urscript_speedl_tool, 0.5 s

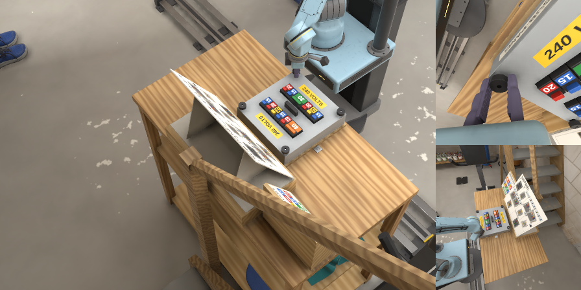R 182 1528 1266, 0 100 0, -3 0 -100, 25. Base. Camera 1613, -5 84 54, 100 6 0

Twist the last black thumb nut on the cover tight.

speedl(in_tool([-0.022, -0.014, 0.000, 0.00, 0.00, 2.18]), a=5)
rq_move(255)
set_base([0.000, 0.000, 0.000])
